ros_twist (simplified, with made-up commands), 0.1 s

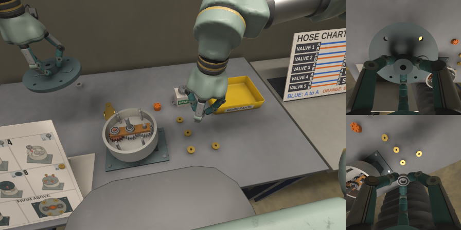R 374 -143 212, 1 1 -100, -87 -50 -1, 22, tips 0 -20 146, 17 9 145, -16 9 145. L 589 275 260, 0 0 -100, 50 -87 0, 33, tips 0 25 145, 22 -13 146, -20 -12 146. Camera 101 -13 575, 60 -11 -79, -18 -98 0

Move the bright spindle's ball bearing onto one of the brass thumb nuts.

right_twist: {linear: {x: -0.033, y: -0.137, z: -0.211}, angular: {x: 0.00, y: 0.00, z: 0.00}}
right_gripper: {position: 0.008}
right_thumb: {thumb_x: 0.000, thumb_y: 0.000, thumb_z: 0.000}
right_index: {index_x: 0.000, index_y: 0.000, index_z: 0.000}
right_middle: {middle_x: 0.000, middle_y: 0.000, middle_z: 0.000}
left_twist: {linear: {x: 0.000, y: 0.000, z: 0.000}, angular: {x: 0.00, y: 0.00, z: 0.00}}
left_gripper: {position: 0.018}
left_thumb: {thumb_x: 0.000, thumb_y: 0.000, thumb_z: 0.000}
left_index: {index_x: 0.000, index_y: 0.000, index_z: 0.000}
left_middle: {middle_x: 0.000, middle_y: 0.000, middle_z: 0.000}
